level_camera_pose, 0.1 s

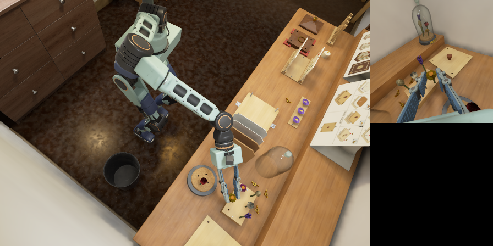R 261 848 116, 23 57 -79, -96 -1 -29, 30. Base. Camera 991, 10 90 42, 99 -11 0
R565712279523557421404499471030 B500500500

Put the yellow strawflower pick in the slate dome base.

R558709289523558422404499471024
